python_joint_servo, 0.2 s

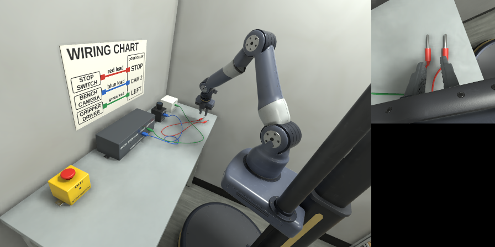R joints 17 45 90 -28 39 83, 512 -206 70, 7 -33 -94, -98 -20 0, 26. Torso joints 524. Base. Camera 62 679 576, 46 -72 -53, -76 -62 18
arm.servo_j([0.294, 0.786, 1.564, -0.495, 0.680, 1.445])
arm.gripper.move(0.026)
torso.move(0.524)
base.move(0.000, 0.000, 0.000)

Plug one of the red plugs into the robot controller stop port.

arm.servo_j([0.300, 0.785, 1.577, -0.507, 0.716, 1.586])
